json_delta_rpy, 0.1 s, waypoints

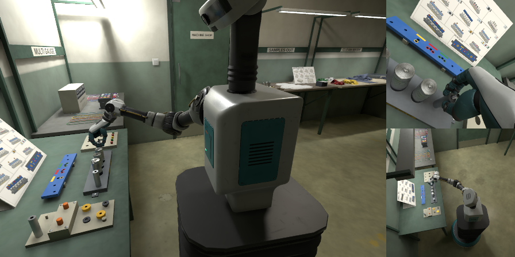R 517 -563 97, 3 0 -100, 99 13 3, 10, tips 16 33 124, 25 56 125, 6 59 125, -10 43 56, -22 42 51. Base. Camera 198 423 555, -16 -91 -38, -98 18 0

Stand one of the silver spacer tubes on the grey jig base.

{"arm": {"position": {"x": 0.1, "y": 0.2, "z": -10.5}, "rotation": {"roll": 0.3, "pitch": -0.3, "yaw": 0.0}, "grip": 0.00, "thumb": {"thumb_x": 1.0, "thumb_y": 16.6, "thumb_z": -6.0}, "index": {"index_x": -2.1, "index_y": -7.8, "index_z": -3.1}, "middle": {"middle_x": -0.4, "middle_y": -8.0, "middle_z": -3.9}, "ring": {"ring_x": -0.1, "ring_y": 0.3, "ring_z": -0.2}, "little": {"little_x": 0.4, "little_y": 0.0, "little_z": 0.1}}, "base": {"forward": 0.3, "left": -0.1, "turn_left": 0.0}}
